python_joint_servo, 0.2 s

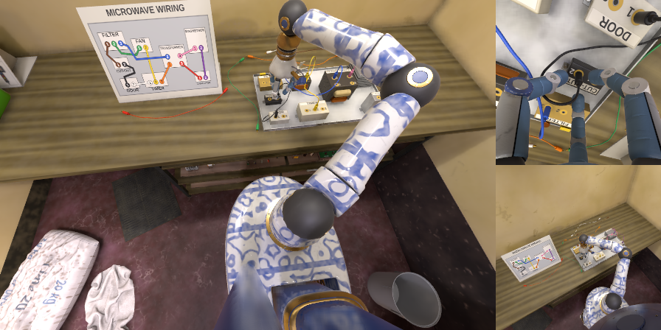R joints -126 -65 -89 96 -65 89 -45, 531 -38 910, 0 0 -100, 5 100 0, 30, tips 0 -23 147, 20 11 146, -20 11 146. Torso joints 454. Base. Head -7 66. Camera -1 144 1456, 41 -5 -91, -12 -99 0
arm.servo_j([-2.191, -1.141, -1.553, 1.679, -1.141, 1.546, -0.791])
arm.gripper.move(0.030)
arm.move_thumb(0.000, -0.023, 0.147)
arm.move_index(0.020, 0.011, 0.146)
arm.move_middle(-0.020, 0.011, 0.146)
torso.move(0.454)
base.move(0.000, 0.000, 0.000)
head.move(-0.120, 1.149)

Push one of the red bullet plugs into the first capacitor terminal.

arm.servo_j([-2.191, -1.140, -1.553, 1.678, -1.140, 1.547, -0.792])
arm.move_index(0.020, 0.012, 0.147)
arm.move_middle(-0.019, 0.011, 0.146)
